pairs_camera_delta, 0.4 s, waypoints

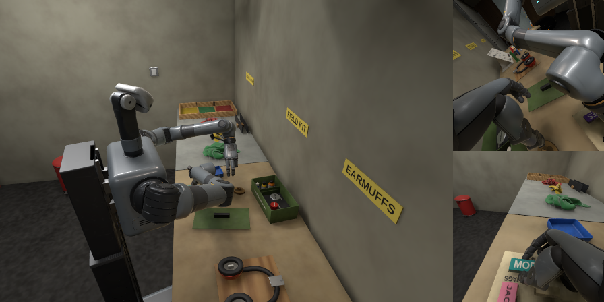R -195 206 1466, -48 79 37, 10 -37 92, 13, tips 16 23 124, 25 60 124, 6 45 63, -14 43 56. L 14 97 1331, 2 89 45, -17 -44 88, 78, tips 17 1 124, 28 -94 125, 6 -94 124, -13 -41 66. Base. Camera 1709, -1 -88 -48

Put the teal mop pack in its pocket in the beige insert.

R: position x=+3 y=-18 z=-12 rotation rx=-0.2 ry=+0.5 rz=+0.1 grip=+9 thumb thumb_x=+1 thumb_y=-4 thumb_z=+0 index index_x=+1 index_y=+11 index_z=+0 middle middle_x=+0 middle_y=+0 middle_z=+6 ring ring_x=+0 ring_y=-1 ring_z=+5 | L: position x=+0 y=+0 z=+0 grip=-36 thumb thumb_x=+0 thumb_y=-19 thumb_z=+0 index index_x=-2 index_y=+20 index_z=+0 middle middle_x=+0 middle_y=+20 middle_z=+0 ring ring_x=+0 ring_y=+0 ring_z=+0 | base forward=+0 left=+0 turn_left=+0.0
